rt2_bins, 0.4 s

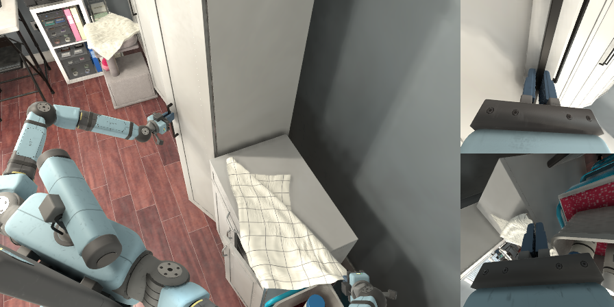R 354 -778 991, 53 26 -81, -73 -35 -59, 2. L 792 160 983, 96 -25 -15, 26 97 0, 10. Camera -128 -565 2162, 55 25 -79, 40 -92 -1

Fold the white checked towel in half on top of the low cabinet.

0 128 128 128 128 128 128 255 176 109 129 129 128 78 241
